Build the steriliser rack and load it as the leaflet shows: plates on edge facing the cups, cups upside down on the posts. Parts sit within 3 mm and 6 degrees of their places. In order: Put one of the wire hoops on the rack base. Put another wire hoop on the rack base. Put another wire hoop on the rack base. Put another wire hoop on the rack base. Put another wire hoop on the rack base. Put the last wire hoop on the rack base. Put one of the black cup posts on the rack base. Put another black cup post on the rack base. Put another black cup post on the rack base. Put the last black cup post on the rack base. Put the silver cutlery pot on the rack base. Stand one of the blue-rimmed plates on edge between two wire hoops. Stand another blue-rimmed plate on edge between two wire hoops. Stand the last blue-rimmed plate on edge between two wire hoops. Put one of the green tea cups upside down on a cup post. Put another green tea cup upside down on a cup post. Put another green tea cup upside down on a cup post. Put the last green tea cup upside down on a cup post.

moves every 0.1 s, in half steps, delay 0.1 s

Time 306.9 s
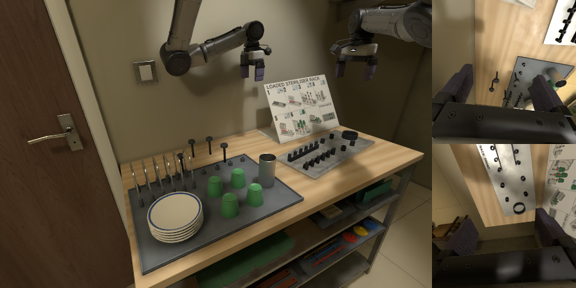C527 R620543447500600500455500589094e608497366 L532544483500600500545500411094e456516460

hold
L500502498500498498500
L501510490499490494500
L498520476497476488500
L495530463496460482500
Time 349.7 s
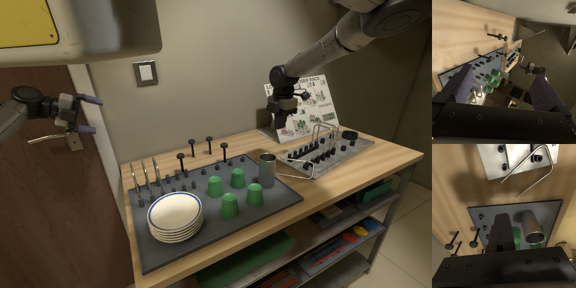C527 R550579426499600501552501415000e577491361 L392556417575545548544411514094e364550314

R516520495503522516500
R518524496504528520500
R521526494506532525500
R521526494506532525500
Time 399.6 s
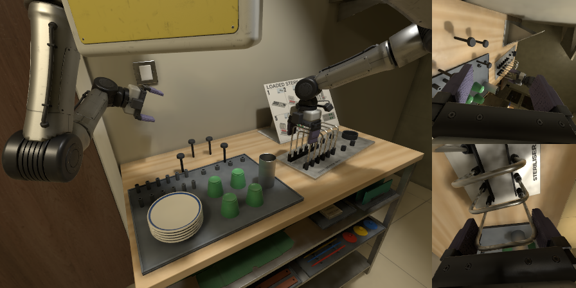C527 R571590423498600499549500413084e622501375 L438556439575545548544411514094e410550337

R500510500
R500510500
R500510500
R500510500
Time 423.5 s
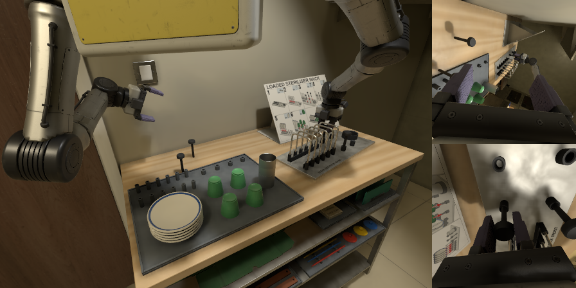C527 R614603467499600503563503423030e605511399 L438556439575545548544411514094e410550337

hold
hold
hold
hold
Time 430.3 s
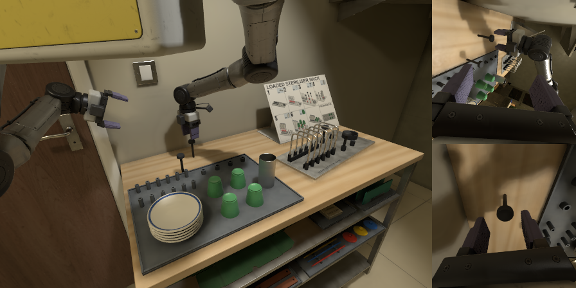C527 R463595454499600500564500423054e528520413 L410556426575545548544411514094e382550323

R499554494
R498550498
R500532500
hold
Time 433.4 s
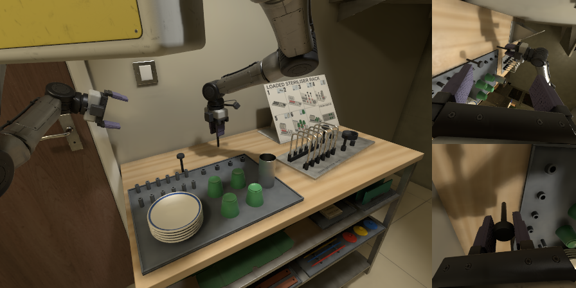C527 R495593450500600500564500423030e555515405 L410556426575545548544411514094e382550323

R618500489e572478454
R618500489e567476452
R613500490e560476453
R595498493
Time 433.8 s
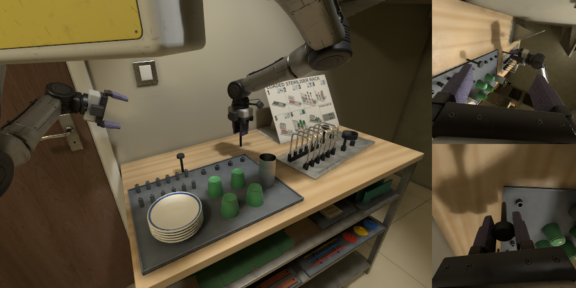C527 R519593448500600500564500423030e570510395 L410556426575545548544411514094e382550323

R571498494
R537498495
R514500499
hold
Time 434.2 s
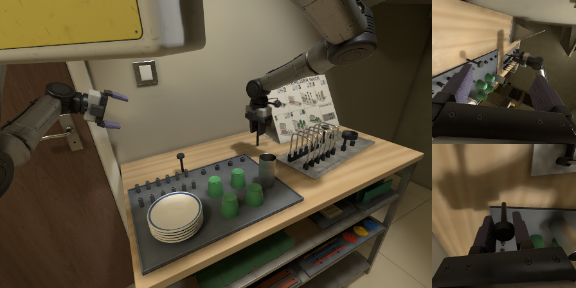C527 R535592447500600500564500423030e577507389 L410556426575545548544411514094e382550323

hold
B501499500
B505493500
R500500500 B514483500
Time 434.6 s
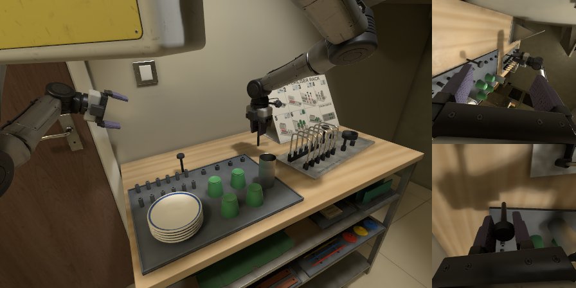C527 R535592447500600500564500423030e577507389 L410556426575545548544411514094e382550323

B525471500
R508496505500502502500 B534461500
B538455500
R504500500500500500500 B539454500
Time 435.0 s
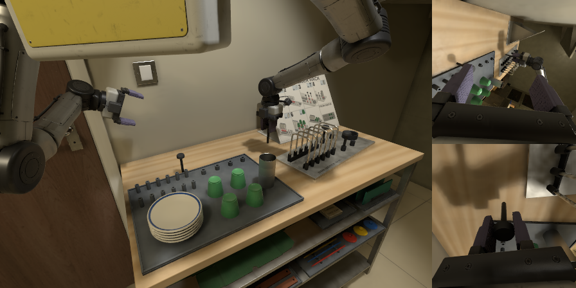C527 R550592454500600500563500423030e589507395 L425556433575545548544411514094e394550329

B536458500
B530465500
R496500500 B521476500
B510488500
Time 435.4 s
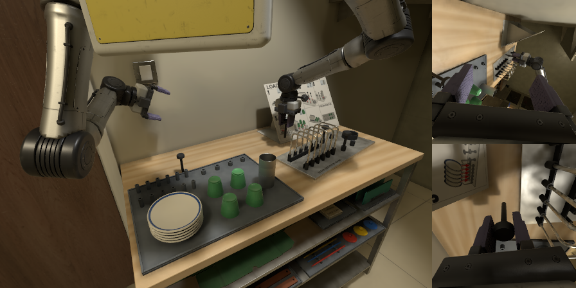C527 R570592464500600500564500423030e610507405 L445556443575545548544411514094e415550339

hold
hold
hold
hold
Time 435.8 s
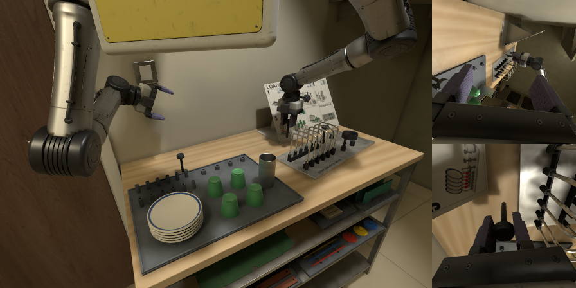C527 R571593464500600500564500423030e614507407 L446556443575545548544411514094e418550341

hold
hold
hold
hold
R518484498
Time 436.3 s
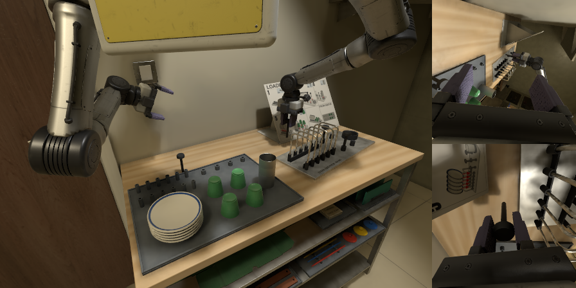C527 R571592464500600500564500423030e613507407 L446556443575545548544411514094e418550341

R537466495
R563446496
R577434493
R585426492
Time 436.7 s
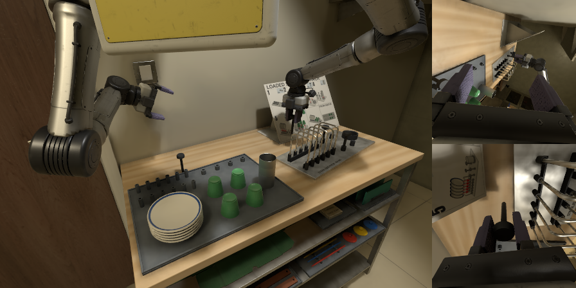C527 R578586464500600500564500423030e618503403 L446556443575545548544411514094e418550341

R585424492
R585426494
R589436492
R593478490
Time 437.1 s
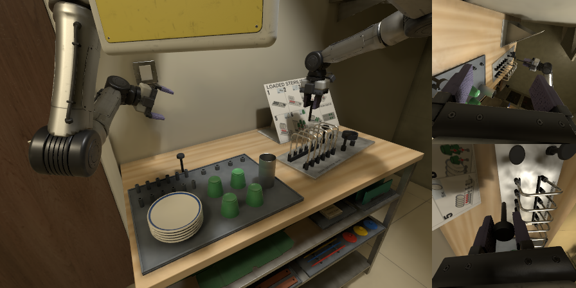C527 R595571462500600500564500423030e627493394 L446556443575545548544411514094e418550341

R597522491e512492477
R597554491
R599558493
R599560491
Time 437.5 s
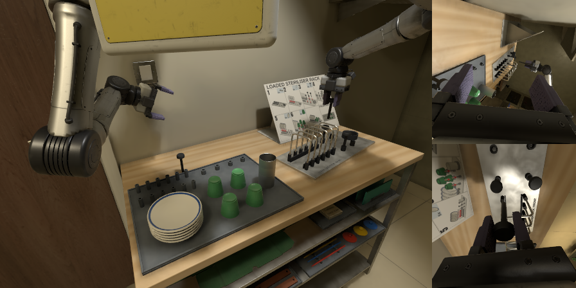C527 R614572461500600500564500423030e630491389 L446556443575545548544411514094e418550341

R597560491
R593562490
R585562492
R559560493
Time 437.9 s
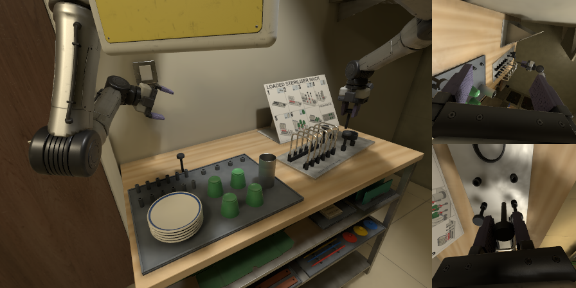C527 R635585459499600500564500423030e628497389 L446556443575545548544411514094e418550341

R528554499
R508534501
hold
R502500500
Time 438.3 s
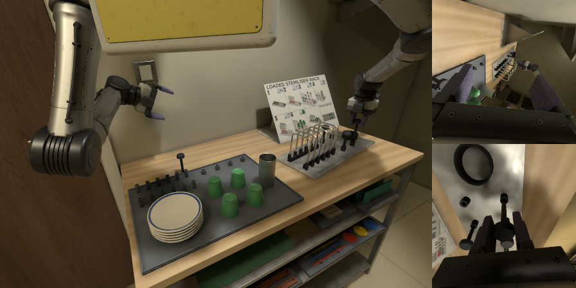C527 R643595458500600500564500423030e624503393 L446556443575545548544411514094e418550341

R500500500
hold
hold
hold
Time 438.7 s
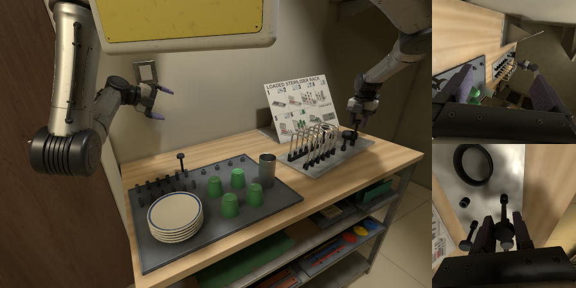C527 R643595458500600500564500423030e624504393 L446556443575545548544411514094e418550341

R498500502
hold
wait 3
R502504498
R502508496
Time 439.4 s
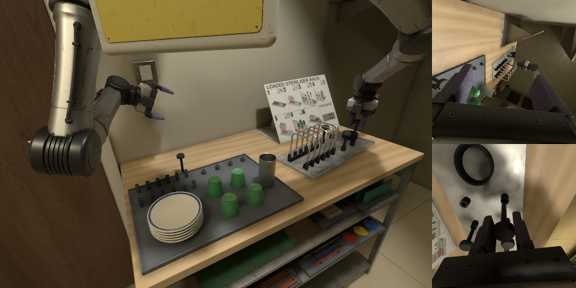C527 R642595458500600500564500423030e624504393 L446556443575545548544411514094e418550341

R502512496
R500512498
R500512500
R500512500500500498500
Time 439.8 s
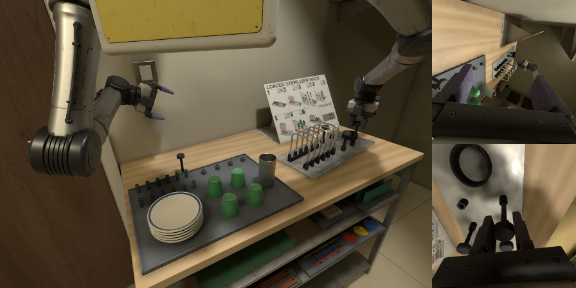C527 R643597458500600500564500423030e623505393 L446556443575545548544411514094e418550341

R500512500
R500512500
R500512500
R500512500
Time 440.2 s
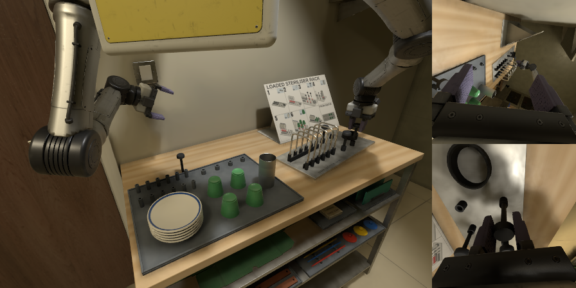C527 R643600458501600500564500423030e622507394 L446556443575545548544411514094e418550341

R500510500
R500510500
R500512500
R500512500
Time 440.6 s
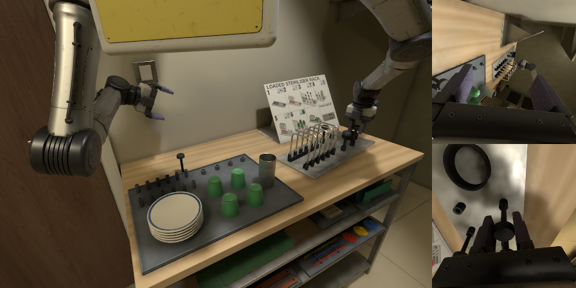C527 R643602458501600500564500423030e621508395 L446556443575545548544411514094e418550341

R500508500
hold
hold
hold
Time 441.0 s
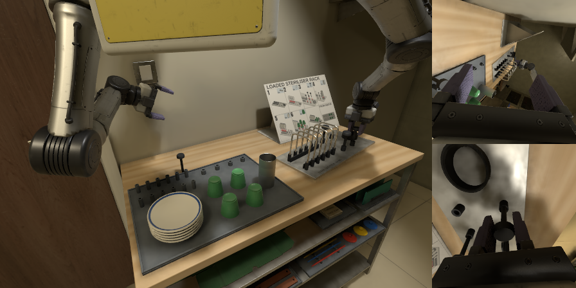C527 R643603458501600500564500423030e619509396 L446556443575545548544411514094e418550341

hold
R500502498500500500524
hold
hold
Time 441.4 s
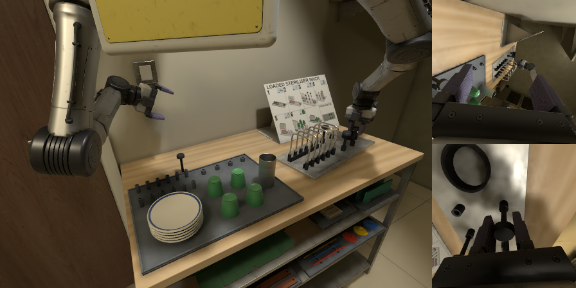C527 R643603458501600500564500423030e620509395 L446556443575545548544411514094e418550341

hold
hold
hold
R500500502
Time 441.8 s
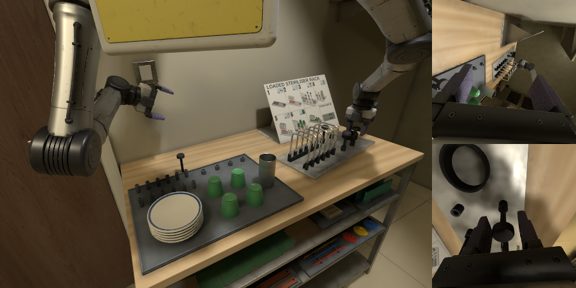C527 R643604458501600500564500423049e620509395 L446556443575545548544411514094e418550341

hold
hold
hold
hold
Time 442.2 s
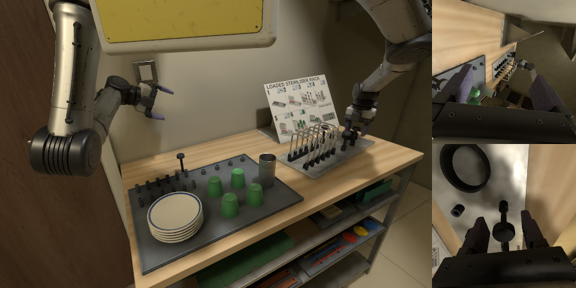C527 R643604458501600500564500423054e619509396 L446556443575545548544411514094e418550341

hold
hold
hold
hold
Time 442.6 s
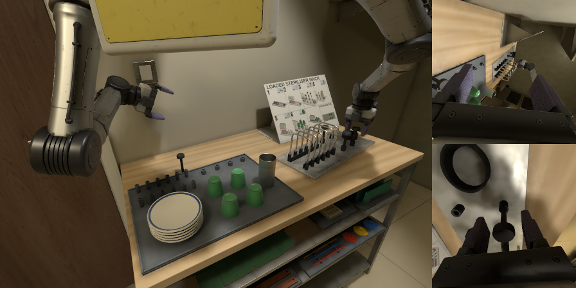C527 R643604458501600500564500423054e619509396 L446556443575545548544411514094e418550341

hold
hold
hold
R502476498e517476493
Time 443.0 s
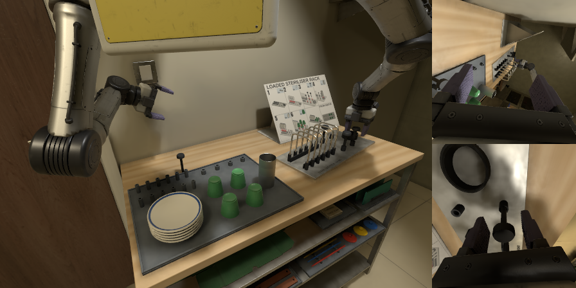C527 R643604458501600500564500423054e619509396 L446556443575545548544411514094e418550341

R500450498
R490420497
R470412495
R434430492
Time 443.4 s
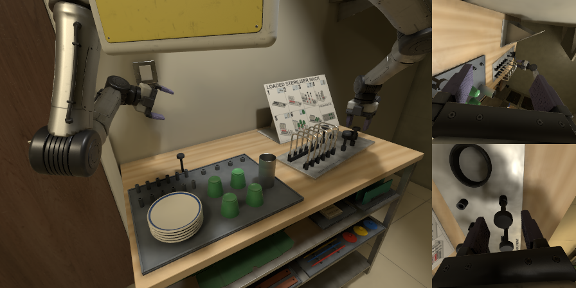C527 R642595458501600500564500423054e625502392 L446556443575545548544411514094e418550341

R405458487
R387478486
R385482484e507486493
R385484486e502490502
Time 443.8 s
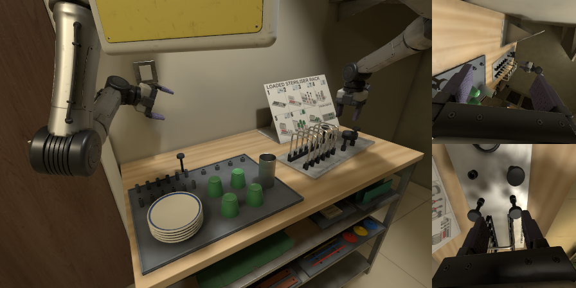C527 R626584455501600500564500423054e630495385 L446556443575545548544411514094e418550341

R385488486500500502500
R383496485
R385498484
R385500486
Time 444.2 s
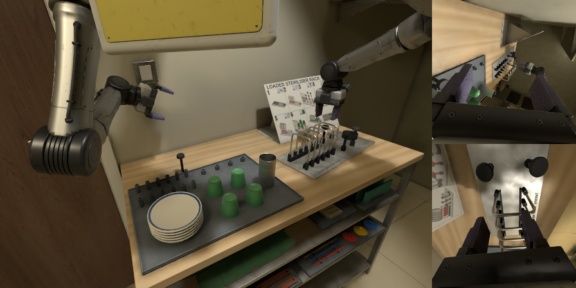C527 R602581452501600501564500423054e630495386 L446556443575545548544411514094e418550341

R385500486
R385500486
R385502486e470524543
R385506486e463526549
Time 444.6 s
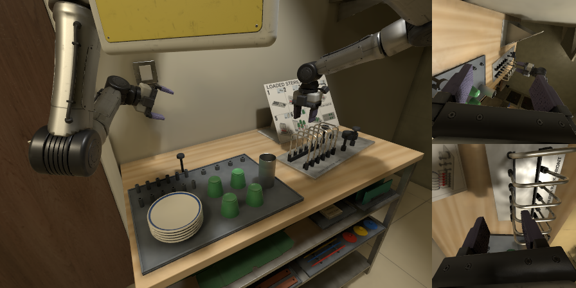C527 R579581449501600500564500423054e626499392 L446556443575545548544411514094e418550341

R387510486
R387514484
R387518484
R387520486
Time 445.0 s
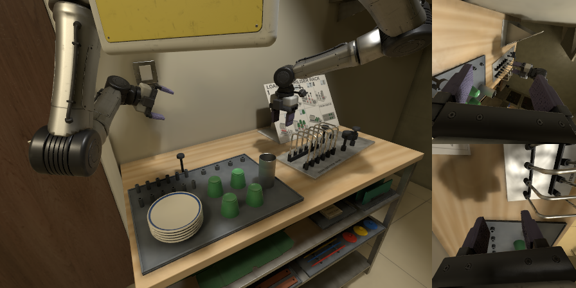C527 R555583446500600500564500423054e617506402 L446556443575545548544411514094e418550341

R387520486
R387520486
R387518486
R387518486
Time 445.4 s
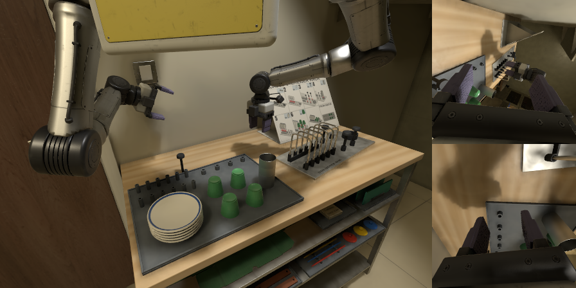C527 R532587443500600500564500423054e603516411 L446556443575545548544411514094e418550341

R387518486
R387520484
R387520484
R387520484e401530523
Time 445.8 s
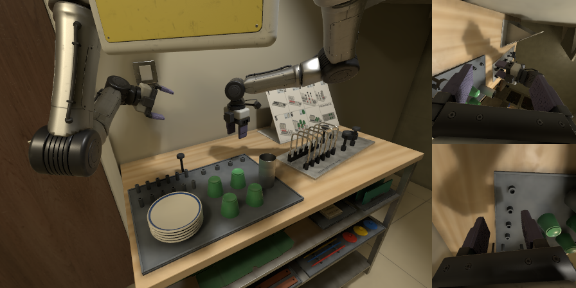C527 R509591439500600500564500423054e585525418 L446556443575545548544411514094e418550341

R391518486
R411514490
R434510492500500502500
R466506495
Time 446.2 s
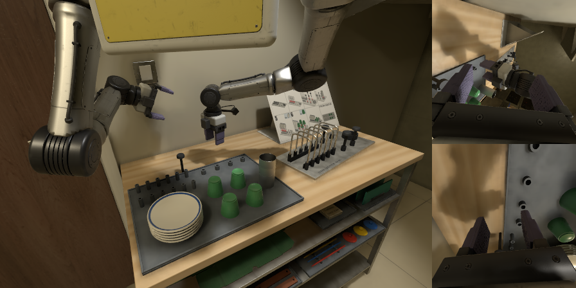C527 R487595436500600500564500423054e566530421 L446556443575545548544411514094e418550341

R488502499
hold
hold
B499501500
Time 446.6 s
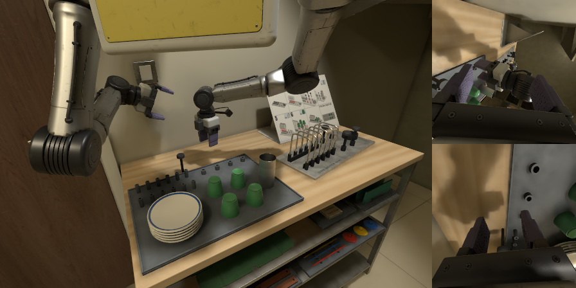C527 R483595436500600500564500423054e561531421 L446556443575545548544411514094e418550341

B494507500
B484519500
R494500497 B474531500
B467539500
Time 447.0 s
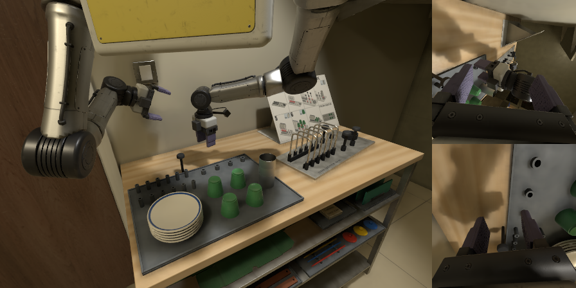C527 R479595434500600500564500423054e558531420 L442556441575544548544411514094e415550339

B465541500
B468538500
R502500500 B475529500
B486516500
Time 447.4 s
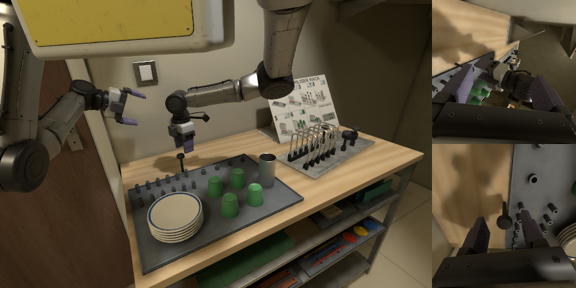C527 R458595424499600500564500423054e539531411 L421556431575545548544411514094e396550330

hold
hold
hold
hold
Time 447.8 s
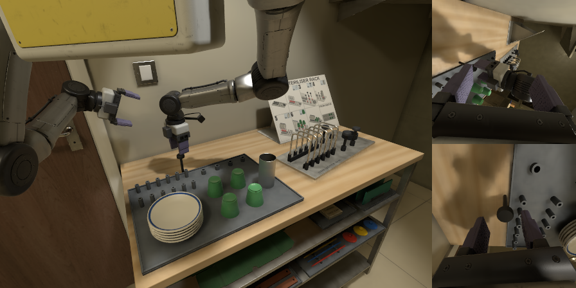C527 R456595423500600500564500423054e534531408 L419556430575545548544411514094e391550327

hold
hold
R500504500
R498522498
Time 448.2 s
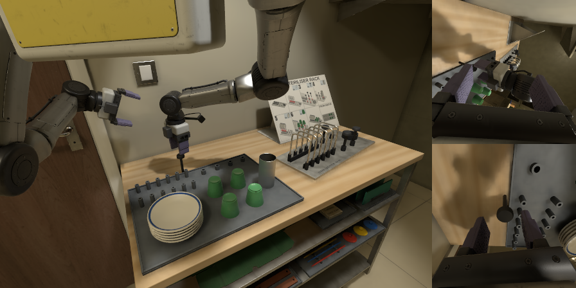C527 R456595423499600500564500423054e535531408 L419556430575545548544411514094e391550328

R498540496
R498550496
R498548498
R500532500
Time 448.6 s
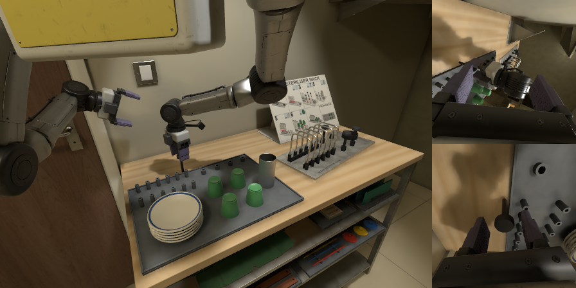C527 R455603422500600500564500423054e533534406 L419556430575545548544411514094e391550328

hold
hold
R500500500500500498473
R500500500
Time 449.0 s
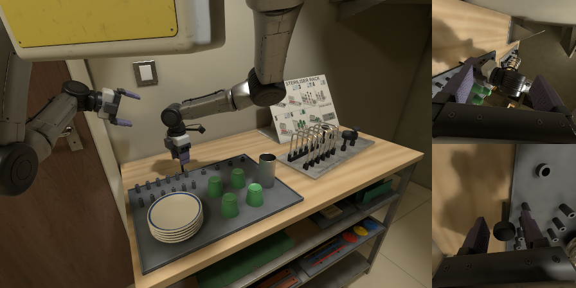C527 R455606422500600500564500423054e532535405 L419556430575545548544411514094e391550328

R500500500500500500500
hold
hold
hold
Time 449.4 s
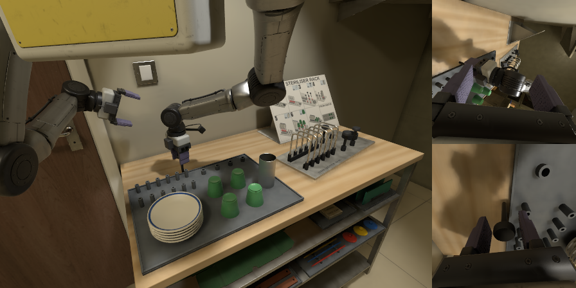C527 R456606422500600500564500423042e532535405 L419556430575545548544411514094e391550328

hold
hold
hold
R500500500500500500496
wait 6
R500480500
R502458500
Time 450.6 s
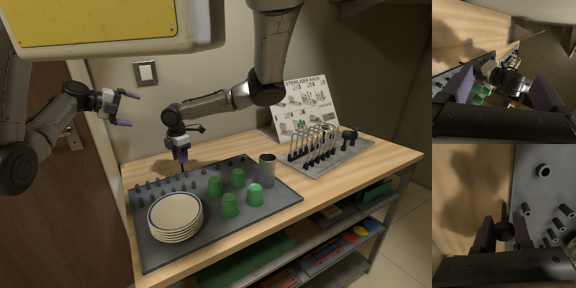C527 R455606422500600500564500423030e532535405 L419556430575545548544411514094e391550328

R516438505
R535434507
R569454514
R597482521
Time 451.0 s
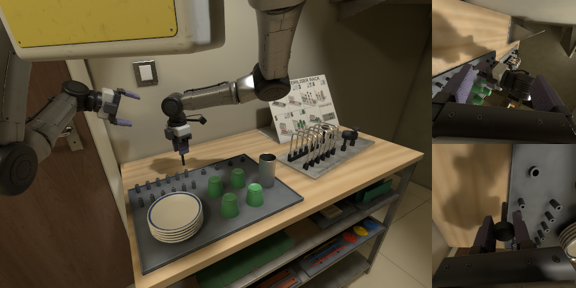C527 R458595423500600500564500423030e537531408 L419556430575545548544411514094e391550328

R612498524
R612498526
R612498526
R612500524
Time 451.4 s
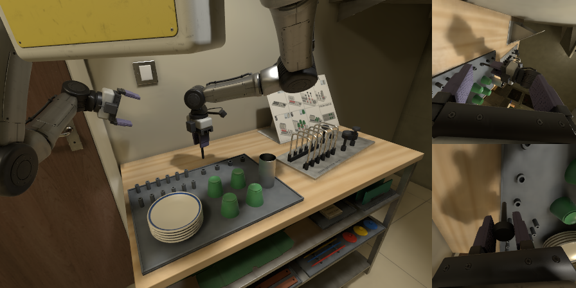C527 R479593427500600500564500423030e555526405 L419556430575545548544411514094e391550328

R612500524
R606500522
R589498520
R565498514e539474486
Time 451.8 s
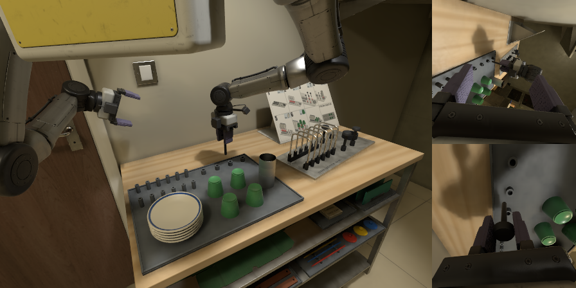C527 R502592432500600500564500423030e572519399 L419556430575545548544411514094e391550328

R535500507
hold
hold
hold
